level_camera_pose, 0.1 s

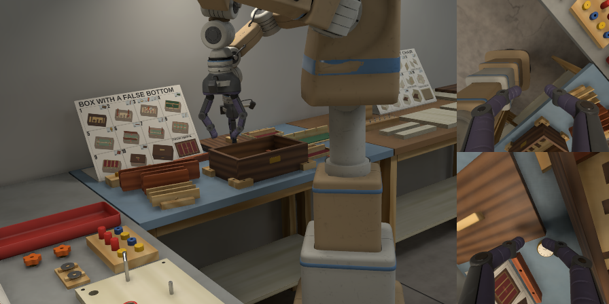R -14 478 1876, -1 98 19, 10 19 -98, 25, tips 0 -21 146, 0 21 146. L -30 305 1267, -1 100 -1, -98 0 20, 34, tips 0 26 146, 0 -25 147. Base. Camera 1381, -2 27 96, 100 7 0
R496620719499598519510519402025t500500500i500500500 L493576567499600499402500520034t500500500i500500500 B500500500

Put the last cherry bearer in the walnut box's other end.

R496620718499598519510519402025t500499500 L492577566500600500402500520034 B521525487
